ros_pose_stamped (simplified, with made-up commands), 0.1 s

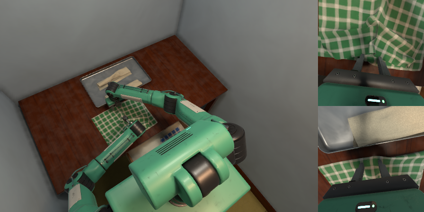R 689 -97 820, 0 0 -100, 0 -100 0, 43. L 474 -91 821, 31 -1 -95, 0 -100 1, 41. Base. Camera 61 115 1996, 36 -34 -87, -56 -82 9
right_pose: {position: {x: 0.6890, y: -0.0973, z: 0.8200}, orientation: {x: -1.000, y: 0.000, z: -0.001, w: 0.000}}
right_gripper: {position: 0.0430}
left_pose: {position: {x: 0.4737, y: -0.0912, z: 0.8205}, orientation: {x: 0.988, y: -0.001, z: 0.155, w: 0.005}}
left_gripper: {position: 0.0409}
base: {forward: 0.0000, left: 0.0000, turn_left: 0.000}

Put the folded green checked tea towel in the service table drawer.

right_pose: {position: {x: 0.6892, y: -0.0966, z: 0.8198}, orientation: {x: -1.000, y: 0.000, z: 0.000, w: 0.001}}
right_gripper: {position: 0.0400}
left_pose: {position: {x: 0.4744, y: -0.0904, z: 0.8202}, orientation: {x: 0.988, y: -0.001, z: 0.155, w: 0.005}}
base: {forward: 0.0000, left: 0.0001, turn_left: 0.000}
